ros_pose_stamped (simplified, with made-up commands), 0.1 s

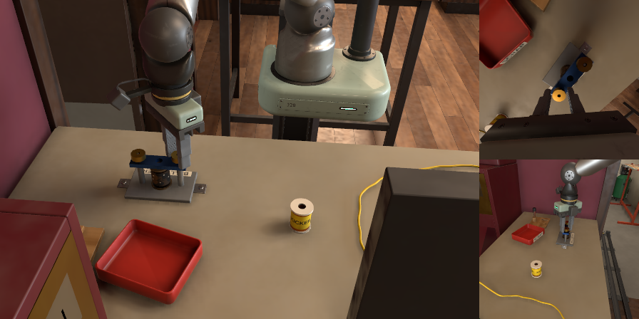R 515 -218 78, 0 0 -100, -73 -68 0, 32. Camera 1155 -41 601, -77 -8 -63, -11 99 1
pose: {position: {x: 0.5155, y: -0.2181, z: 0.0779}, orientation: {x: -0.918, y: 0.398, z: 0.002, w: 0.001}}
gripper: {position: 0.0323}

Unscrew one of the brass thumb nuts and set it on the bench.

pose: {position: {x: 0.5156, y: -0.2180, z: 0.0782}, orientation: {x: -0.793, y: 0.609, z: 0.002, w: 0.001}}
